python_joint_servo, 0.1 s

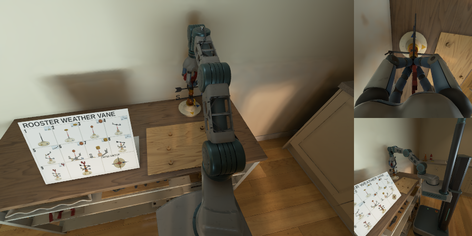R joints 19 -13 44 45 -2 91 -142, 707 -104 206, 0 0 -100, -75 67 0, 12, tips 0 -14 157, 16 0 157, 0 17 157, -15 0 157. Torso joints 572. Base. Head -13 48. Camera 15 146 722, 65 -15 -75, -23 -97 0
arm.servo_j([0.331, -0.223, 0.774, 0.778, -0.042, 1.593, -2.479])
arm.gripper.move(0.012)
arm.move_thumb(0.000, -0.014, 0.157)
arm.move_index(0.016, 0.000, 0.157)
arm.move_middle(0.000, 0.017, 0.157)
arm.move_ring(-0.015, 0.000, 0.157)
torso.move(0.572)
base.move(0.000, 0.000, 0.000)
head.move(-0.230, 0.843)

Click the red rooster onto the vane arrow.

arm.servo_j([0.365, -0.266, 0.779, 0.794, -0.052, 1.572, -2.461])
arm.gripper.move(0.000)
arm.move_thumb(0.000, 0.007, 0.144)
arm.move_index(-0.017, 0.002, 0.133)
arm.move_middle(0.000, -0.018, 0.132)
arm.move_ring(0.018, 0.002, 0.133)
head.move(-0.232, 0.843)
